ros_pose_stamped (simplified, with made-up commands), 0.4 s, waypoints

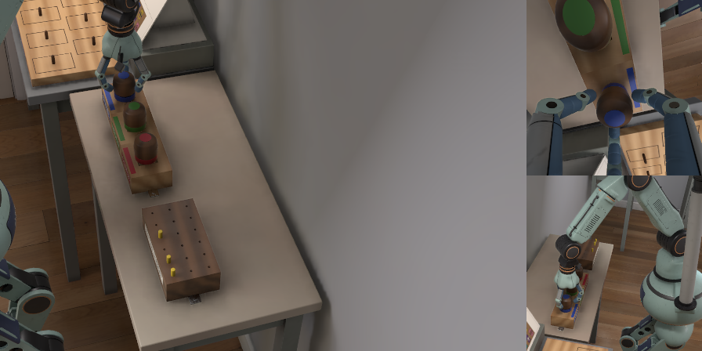R 372 257 101, 0 -1 -100, -70 72 0, 59, tips 0 -38 147, 32 18 146, -32 19 146. Base. Camera 84 -1274 1427, 28 63 -72, 94 -33 7
pose: {position: {x: 0.3725, y: 0.2566, z: 0.1005}, orientation: {x: 0.375, y: -0.927, z: 0.002, w: 0.002}}
gripper: {position: 0.0590}
thumb: {thumb_x: 0.0000, thumb_y: -0.0377, thumb_z: 0.1467}
index: {index_x: 0.0323, index_y: 0.0184, index_z: 0.1463}
middle: {middle_x: -0.0325, middle_y: 0.0190, middle_z: 0.1464}
base: {forward: 0.0000, left: 0.0000, turn_left: 0.000}

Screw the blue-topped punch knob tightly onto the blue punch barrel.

pose: {position: {x: 0.3728, y: 0.2581, z: 0.1005}, orientation: {x: 0.740, y: -0.673, z: -0.001, w: 0.002}}
gripper: {position: 0.0593}
index: {index_x: 0.0325, index_y: 0.0184, index_z: 0.1463}
middle: {middle_x: -0.0323, middle_y: 0.0192, middle_z: 0.1463}
base: {forward: -0.0001, left: 0.0002, turn_left: 0.000}
